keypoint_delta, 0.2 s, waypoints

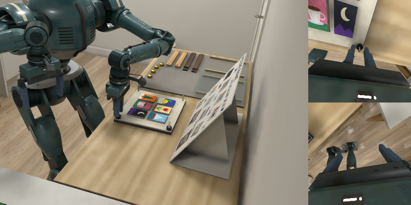R -308 529 888, 0 100 -1, -65 -1 -76, 110. L -88 658 1044, 0 100 1, -28 1 -96, 27. Base. Camera 1504, 4 51 86, 100 -7 0

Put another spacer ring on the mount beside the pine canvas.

R500500500 L509469516500500500500500500 B500500500
